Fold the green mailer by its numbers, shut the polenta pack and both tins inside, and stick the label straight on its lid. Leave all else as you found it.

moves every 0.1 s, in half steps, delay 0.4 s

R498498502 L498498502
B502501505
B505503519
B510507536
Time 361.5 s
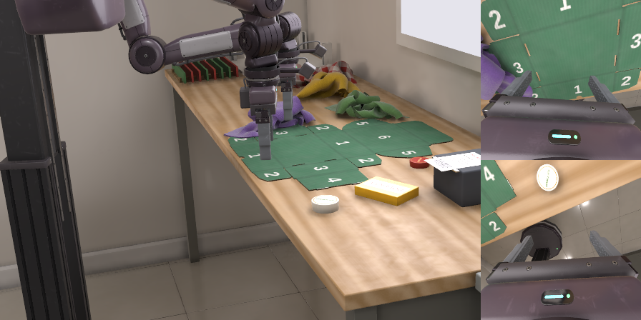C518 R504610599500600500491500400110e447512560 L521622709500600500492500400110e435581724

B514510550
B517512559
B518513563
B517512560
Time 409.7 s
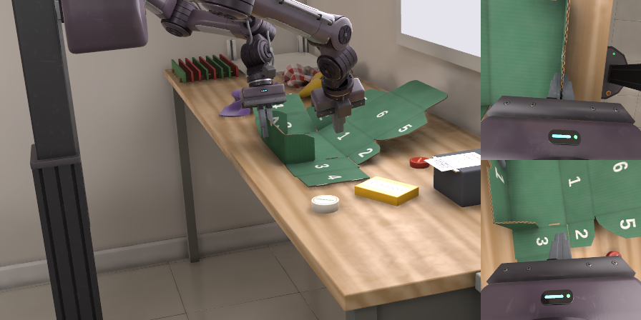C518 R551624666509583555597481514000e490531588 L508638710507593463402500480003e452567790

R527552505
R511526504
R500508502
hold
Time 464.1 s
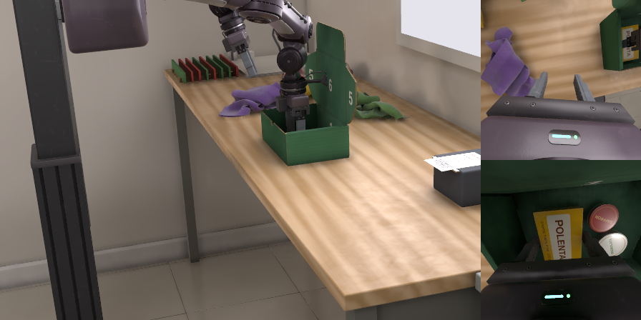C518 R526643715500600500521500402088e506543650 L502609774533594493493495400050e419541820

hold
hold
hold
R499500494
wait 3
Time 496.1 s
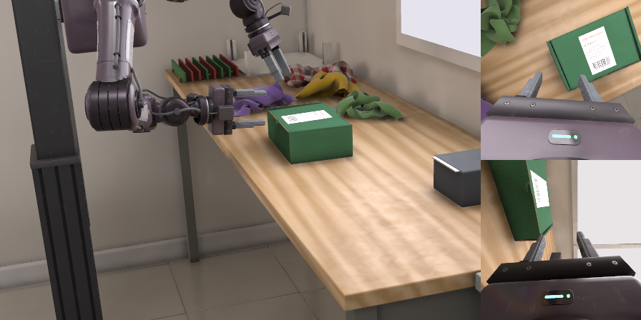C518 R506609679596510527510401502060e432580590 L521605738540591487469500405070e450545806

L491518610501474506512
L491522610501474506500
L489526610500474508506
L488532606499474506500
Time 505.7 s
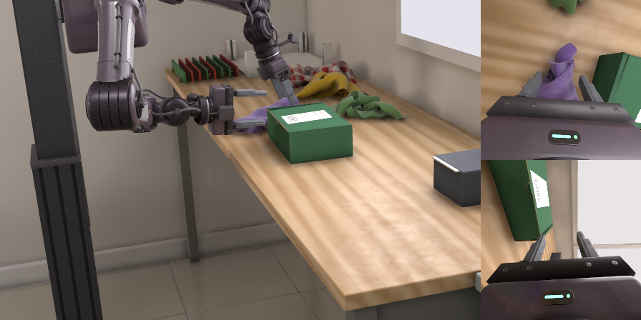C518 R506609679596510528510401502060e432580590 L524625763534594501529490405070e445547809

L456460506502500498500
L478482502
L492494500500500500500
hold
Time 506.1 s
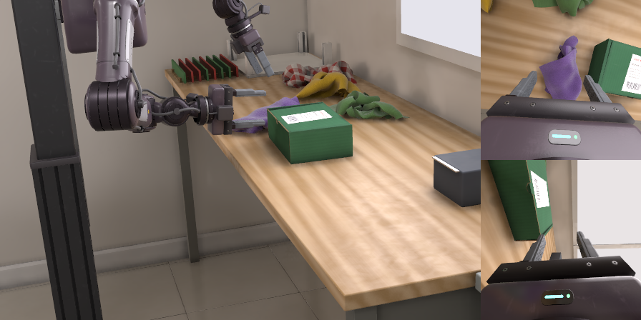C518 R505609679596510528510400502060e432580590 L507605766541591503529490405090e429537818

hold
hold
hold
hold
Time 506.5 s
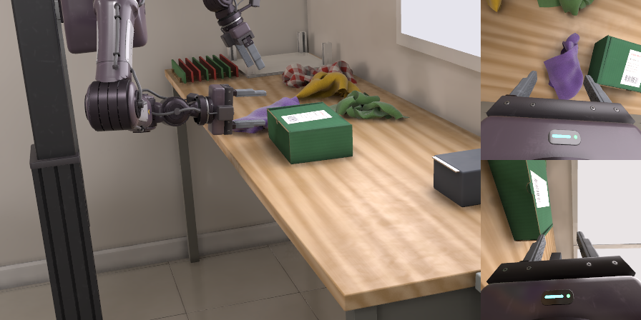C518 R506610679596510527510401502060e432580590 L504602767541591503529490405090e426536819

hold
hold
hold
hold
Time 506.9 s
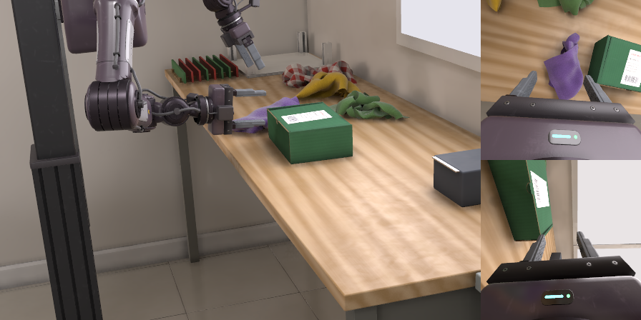C518 R506609679596510527510401502060e432580590 L504602767541591503529490405090e426536819

hold
hold
hold
hold
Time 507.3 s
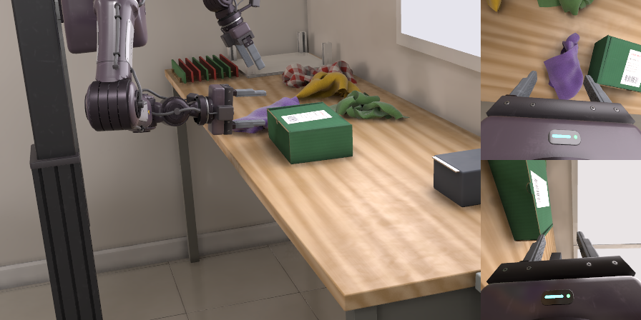C518 R506609679596510527510401502060e432580590 L504603767541591503529490405090e426536819

done
